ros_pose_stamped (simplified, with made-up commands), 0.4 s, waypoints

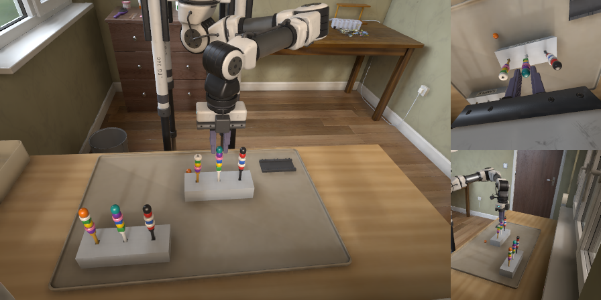R 661 31 943, 0 0 -100, 0 100 0, 19. Base. Camera 1180 -34 1366, -76 12 -63, 11 99 5
pose: {position: {x: 0.6607, y: 0.0314, z: 0.9431}, orientation: {x: 0.000, y: 1.000, z: 0.001, w: 0.002}}
gripper: {position: 0.0192}
base: {forward: 0.0000, left: 0.0000, turn_left: 0.000}

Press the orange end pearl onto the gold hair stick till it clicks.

pose: {position: {x: 0.6608, y: 0.0314, z: 0.9615}, orientation: {x: 0.000, y: 1.000, z: 0.000, w: 0.001}}
base: {forward: -0.0002, left: 0.0001, turn_left: 0.000}
